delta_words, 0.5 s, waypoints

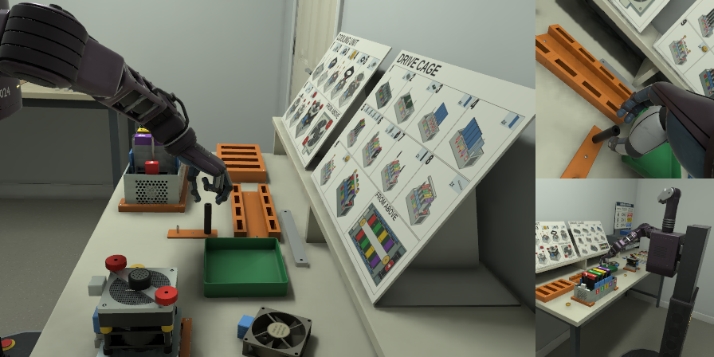R -95 373 820, 0 100 0, 99 0 11, 28, tips 13 19 104, 20 59 105, 5 60 105, -8 34 55, -18 33 50. Base. Camera 458, 2 37 93, 100 -6 0

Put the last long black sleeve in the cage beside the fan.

R right 1 down 20 near 1 tipaway 0 close 18t500509500i500488500m500490500r500500499l500500500 B500500500
